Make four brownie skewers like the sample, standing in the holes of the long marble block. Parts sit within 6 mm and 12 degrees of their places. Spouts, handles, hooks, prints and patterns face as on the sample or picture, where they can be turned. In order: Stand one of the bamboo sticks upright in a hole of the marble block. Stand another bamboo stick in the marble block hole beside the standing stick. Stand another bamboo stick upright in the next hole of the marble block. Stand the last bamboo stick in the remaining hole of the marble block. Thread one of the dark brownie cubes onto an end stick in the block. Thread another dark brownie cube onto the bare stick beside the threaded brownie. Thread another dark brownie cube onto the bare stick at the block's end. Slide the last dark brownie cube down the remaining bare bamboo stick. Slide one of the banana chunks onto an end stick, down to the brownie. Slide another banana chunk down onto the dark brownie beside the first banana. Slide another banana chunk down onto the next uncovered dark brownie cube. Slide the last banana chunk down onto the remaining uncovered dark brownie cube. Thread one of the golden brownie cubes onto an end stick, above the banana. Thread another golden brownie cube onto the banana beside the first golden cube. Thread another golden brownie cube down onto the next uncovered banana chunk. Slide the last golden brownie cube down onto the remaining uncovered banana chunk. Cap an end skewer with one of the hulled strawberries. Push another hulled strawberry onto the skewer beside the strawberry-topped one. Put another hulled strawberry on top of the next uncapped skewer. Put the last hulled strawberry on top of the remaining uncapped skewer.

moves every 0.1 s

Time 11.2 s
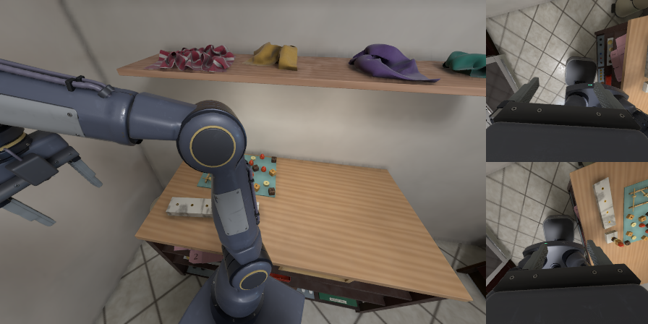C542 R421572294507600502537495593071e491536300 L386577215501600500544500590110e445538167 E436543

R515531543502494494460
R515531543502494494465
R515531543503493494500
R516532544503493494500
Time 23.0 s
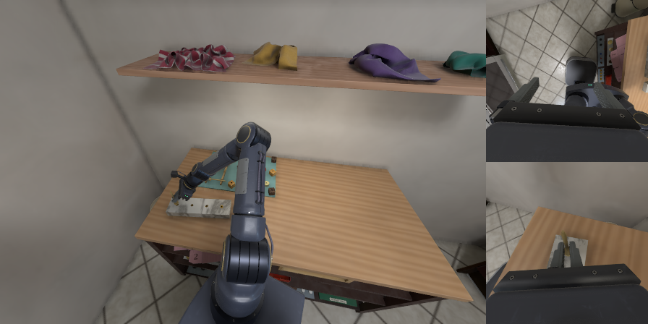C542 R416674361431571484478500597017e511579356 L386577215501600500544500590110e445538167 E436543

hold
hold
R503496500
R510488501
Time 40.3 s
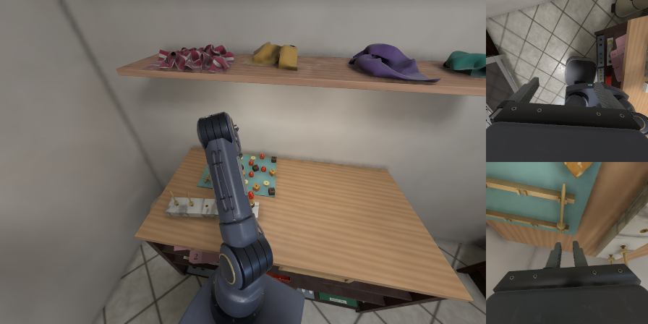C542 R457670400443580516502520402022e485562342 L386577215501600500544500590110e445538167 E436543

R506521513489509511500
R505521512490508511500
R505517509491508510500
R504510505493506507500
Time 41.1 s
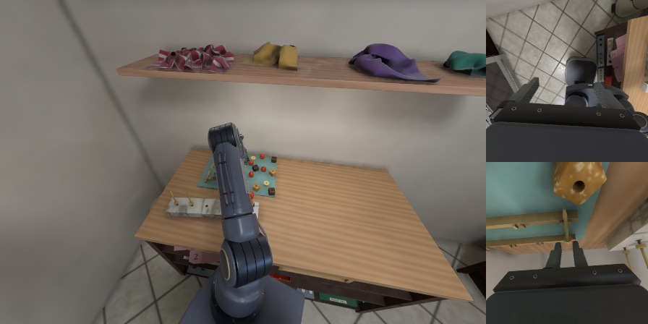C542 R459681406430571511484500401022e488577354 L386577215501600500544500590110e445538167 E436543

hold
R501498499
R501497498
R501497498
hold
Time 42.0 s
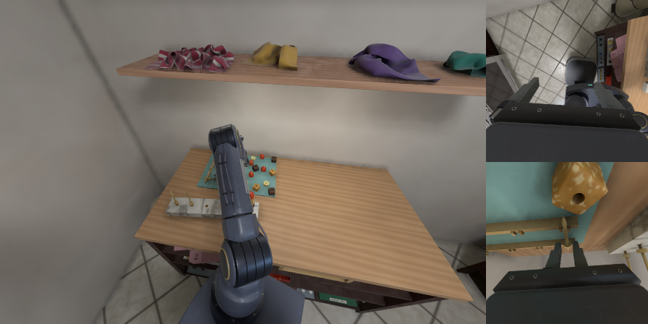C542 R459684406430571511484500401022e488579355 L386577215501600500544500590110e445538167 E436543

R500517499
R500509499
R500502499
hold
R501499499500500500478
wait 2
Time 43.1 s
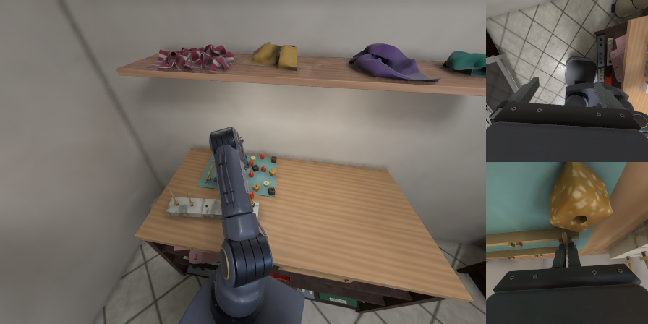C542 R459689406431571511484500401005e488582356 L386577215501600500544500590110e445538167 E436543

hold
R500496499
R500485496
R500474493501500500500
R499475488503497497500e495476485
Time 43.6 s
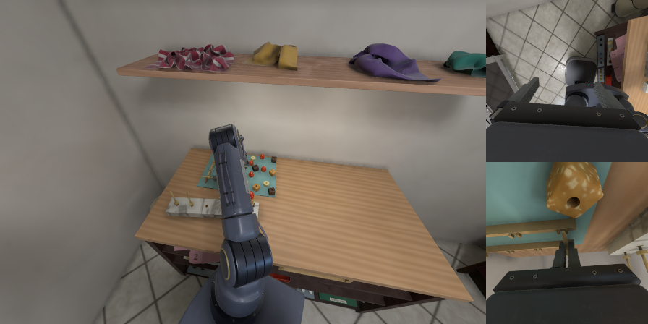C542 R459683405431571512484501401005e488577354 L386577215501600500544500590110e445538167 E436543

R499481484506493493500
R499489486508490490500
R500492490509489489500
R500494491509489488500
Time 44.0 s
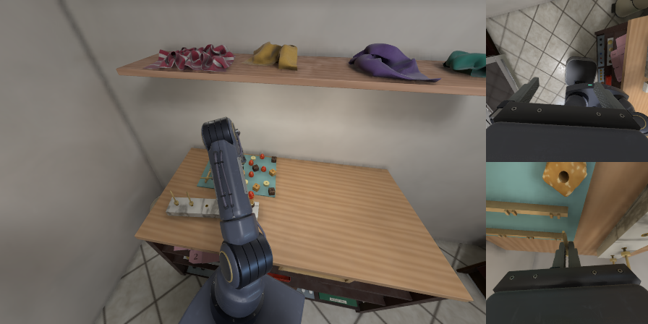C542 R459677400439578512497513401005e485568347 L386577215501600500544500590110e445538167 E436543

R500494491509489488500
R500494489509488488500
R500493489509489488500
R500492487510489488500
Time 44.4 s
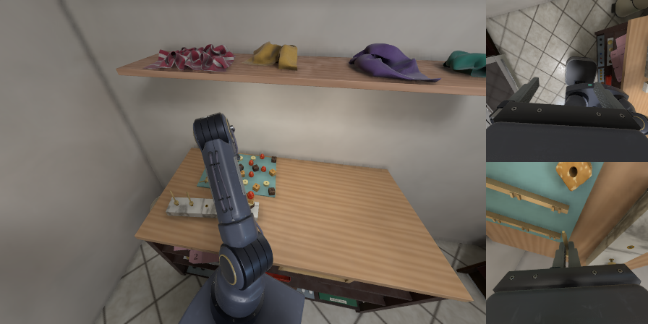C542 R459675396452586514517525405005e482562340 L386577215501600500544500590110e445538167 E436543

R499492486510489488500
R500492486509489488500
R499491486509489488500
R499491486509488488500
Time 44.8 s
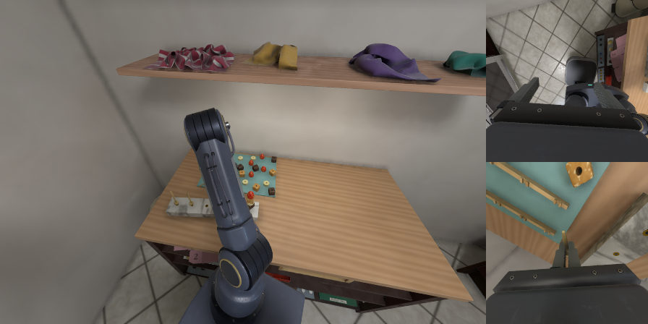C542 R458672391463591519535532412005e480555332 L386577215501600500544500590110e445538167 E436543

R499491486509488488500
R500492487510489488500
R500493487510489488500
R500494489509489488500
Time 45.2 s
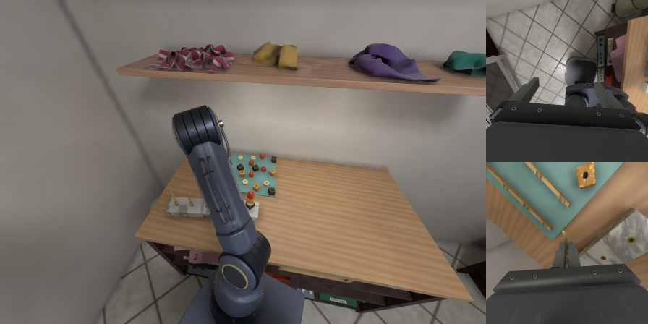C542 R458668384477593528558536427005e477550323 L386577215501600500544500590110e445538167 E436543

R500495492509489489500
R501495492510489488500
R501495492510489488500
R500496492509489488500
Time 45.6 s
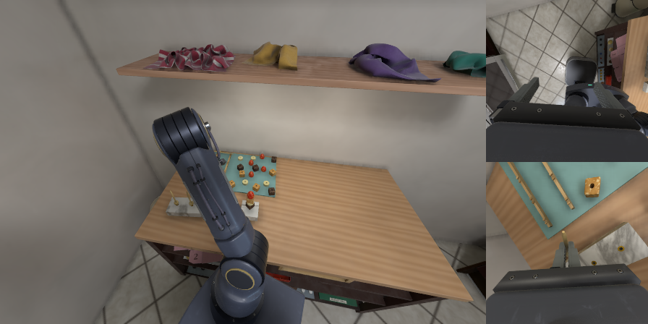C542 R458666381488592538575534443005e471548315 L386577215501600500544500590110e445538167 E436543

R500496493509489488500
R500496493509489488500
R500496491510489488500
R500494486510489488500
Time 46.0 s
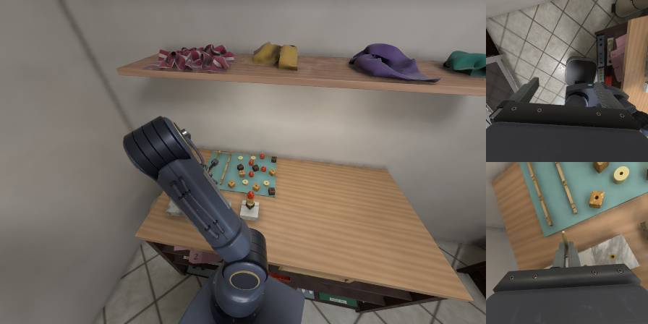C542 R457665378496587549589526461005e463549306 L386577215501600500544500590110e445538167 E436543

R499493480510488488500
R499494477509488488500
R499496476509489488500
R498499477509490489500
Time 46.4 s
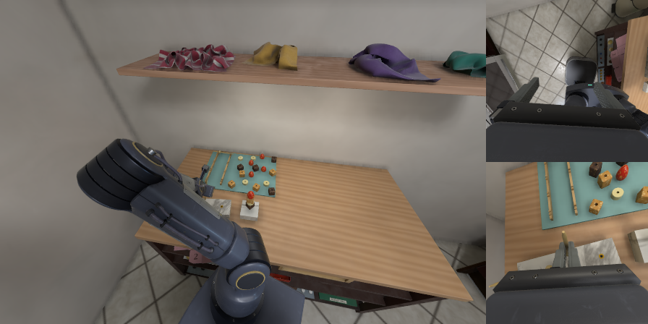C542 R457663369502579561597513480005e453551290 L386577215501600500544500590110e445538167 E436543

R498501479509490489500
R500502483508491491500
R500502489505493493500e489510483
R501501495
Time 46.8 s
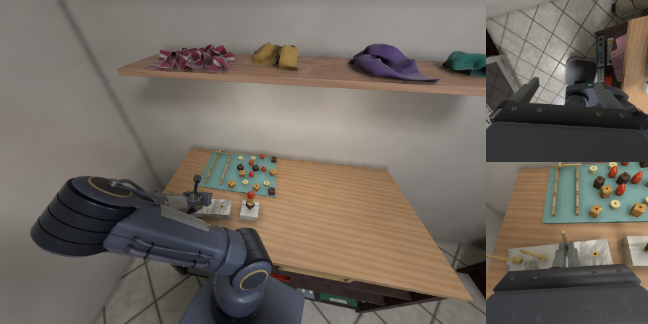C542 R456663362503572570600502493005e446557278 L386577215501600500544500590110e445538168 E436543

R501500499501499499500
R501500500
hold
hold
hold
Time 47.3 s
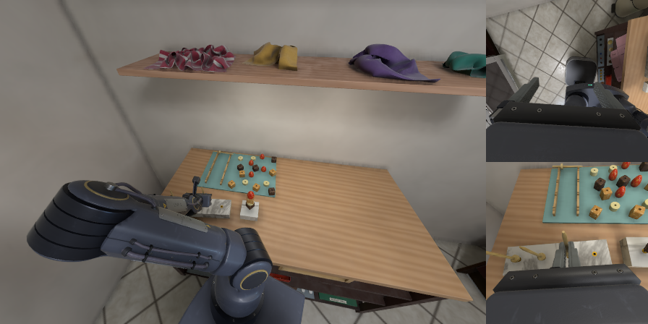C542 R456664361503571571600500495005e446557277 L386577215501600500544500590110e445538167 E436543

R501501501
hold
hold
hold
R500502500
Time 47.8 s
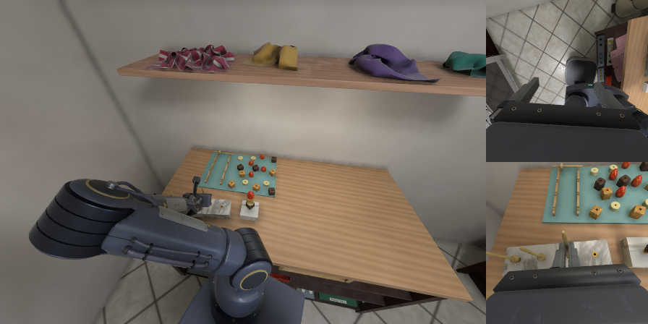C542 R456664362503571571600500495005e445558278 L386577215501600500544500590110e445538167 E436543

R500505500
R501507500
R501508499
R501515499
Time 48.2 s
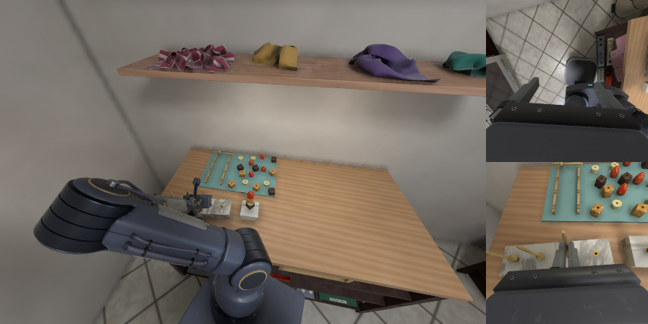C542 R456667362503571571600500495005e444559280 L386577215501600500544500590110e445538167 E436543

R501520500
R501517501
R501511500
hold
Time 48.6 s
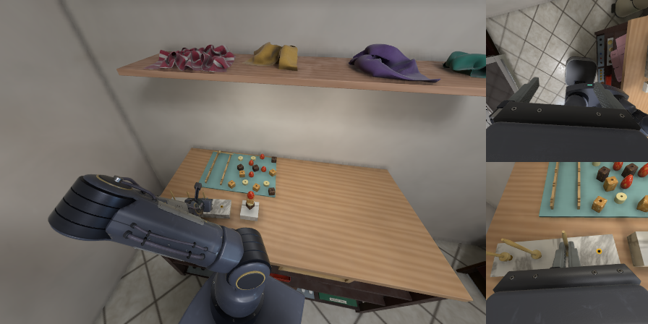C542 R456674362503571571600500495005e440564286 L386577215501600500544500590110e445538167 E436543

hold
hold
hold
hold
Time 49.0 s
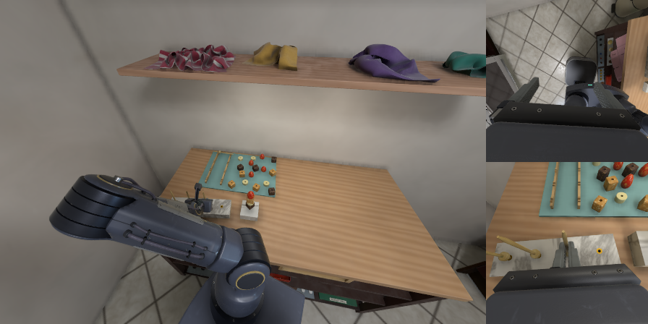C542 R456674362503570571600500495005e440564286 L386577215501600500544500590110e445538167 E436543

R501500500
hold
hold
hold
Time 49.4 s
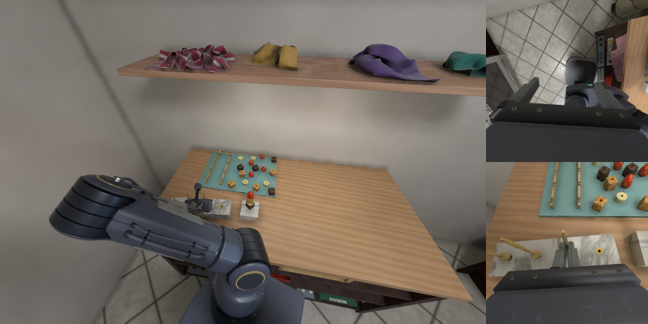C542 R456674362503571571600500495005e440564286 L386577215501600500544500590110e445538167 E436543

hold
hold
hold
hold
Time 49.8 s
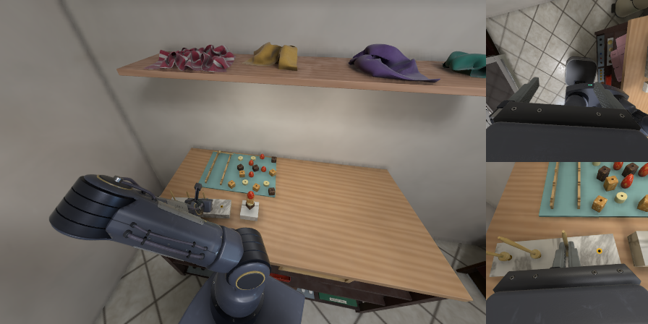C542 R456674362503571571600500495005e440564286 L386577215501600500544500590110e445538167 E436543

hold
R501500500500500500517
hold
hold
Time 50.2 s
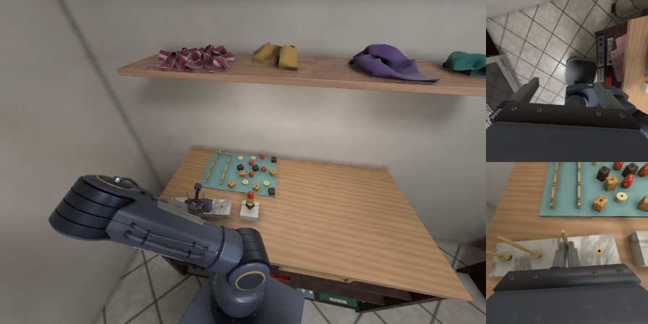C542 R456674362503570571600500495005e440564286 L386577215501600500544500590110e445538167 E436543

hold
hold
hold
R501493498
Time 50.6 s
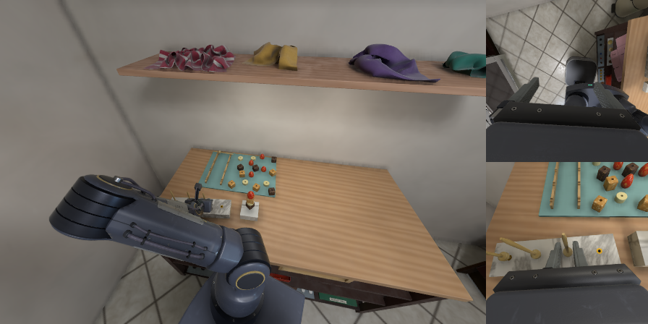C542 R456674362503571571600500495022e440564286 L386577215501600500544500590110e445538167 E436543

R501483494
R501475491
R500471489
R500466489
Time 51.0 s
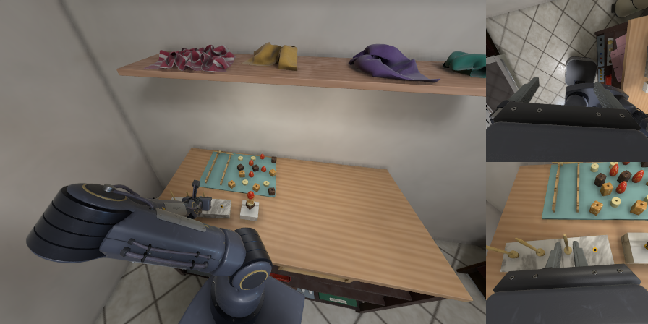C542 R455665358503571571600500495022e445558274 L386577215501600500544500590110e445538167 E436543

R500459489
R501458497
R503460510
R504472517499503504500
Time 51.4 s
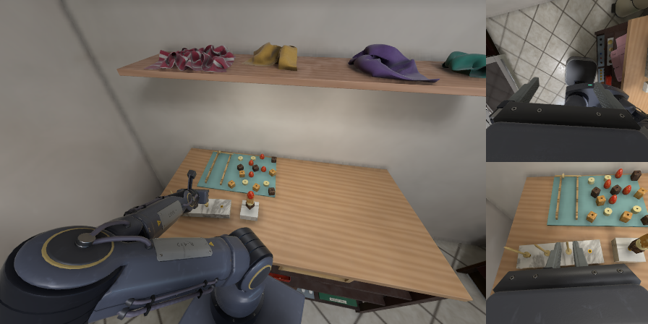C542 R456648358503571571600500495022e453555257 L386577215501600500544500590110e445538168 E436543

R503486515497507510500
R503499518496510513500
R504505529495511514500
R505508538495510514500
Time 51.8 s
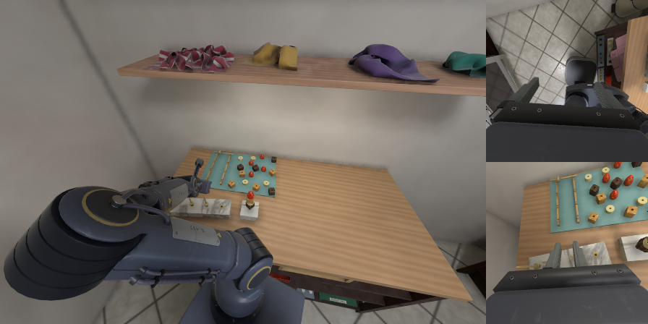C542 R456645367500575566597516482022e458548271 L386577215501600500544500590110e445538168 E436543

R507508543496510515500
R507507544496510515500
R506507544496511515500
R505507544496510515500
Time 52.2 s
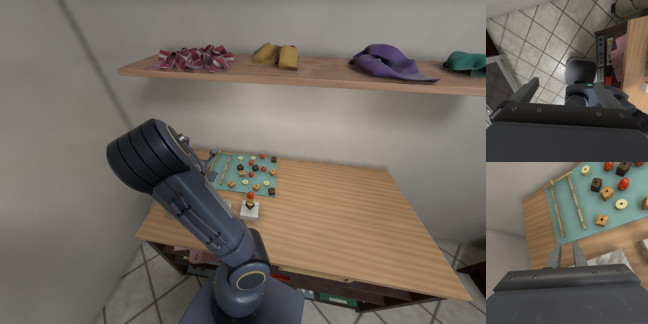C542 R459649385493579561587535466022e468543298 L386577215501600500544500590110e445538167 E436543

R505507543496510515500
R507506544495510515500
R506507542495510515500
R506507544496511515500
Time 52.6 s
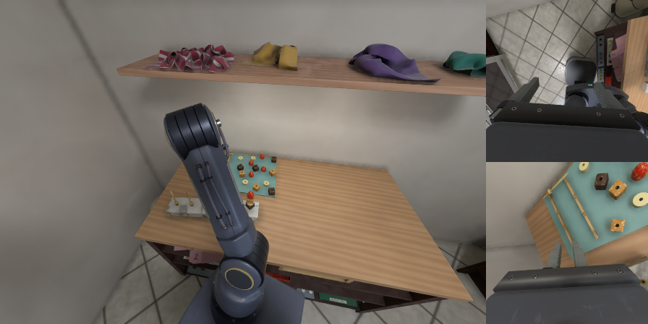C542 R461652404484580558571549450022e479547319 L386577215501600500544500590110e445538167 E436543

R505507543496510515500
R505508543495510515500
R506508543495510515500
R505508543495510515500
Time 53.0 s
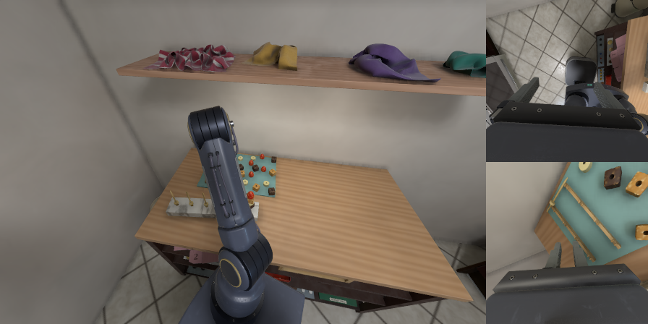C542 R463656423476580555551559437022e483555334 L386577215501600500544500590110e445538167 E436543

R505507542496510515500e497529529
R504507537496510515500e498528526
R503505527496510515500
R503504520495511515500
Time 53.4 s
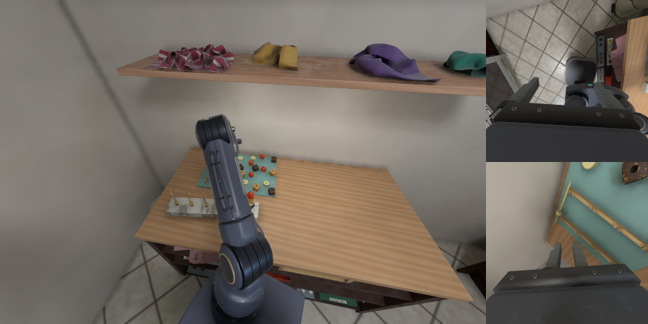C542 R464659439467577554527563427022e483566344 L386577215501600500544500590110e445538167 E436543

R502505518495511515500
R502512524496510514500
R504521535496509513500
R505531539496509513500
